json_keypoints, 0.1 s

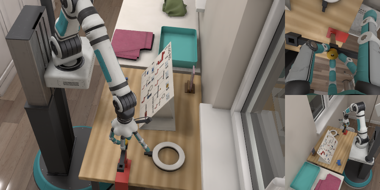R 355 -372 999, 0 0 -100, -65 -76 0, 33, tips 0 -25 146, 101 -33 139, 14 20 146, -14 20 145, -102 -34 138. Base. Camera 406 -1100 2045, 1 69 -72, 100 3 4
{"arm": {"points": [354.9, -371.9, 1119.0, 371.9, -351.9, 998.9, 337.6, -392.4, 999.0], "thumb": [0.0, -24.6, 146.1], "index": [100.8, -32.6, 139.4], "middle": [14.5, 20.1, 145.9], "ring": [-14.0, 19.8, 145.4], "little": [-102.2, -33.6, 137.6]}, "base": [0.0, 0.0, 0.000]}

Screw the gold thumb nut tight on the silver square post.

{"arm": {"points": [354.8, -371.9, 1119.1, 361.2, -345.4, 999.1, 348.1, -398.9, 999.2], "thumb": [0.0, -25.1, 146.6], "index": [111.4, -36.1, 130.8], "middle": [14.8, 20.4, 146.3], "ring": [-15.0, 20.2, 145.9], "little": [-111.1, -36.0, 130.6]}, "base": [0.1, 0.0, 0.000]}
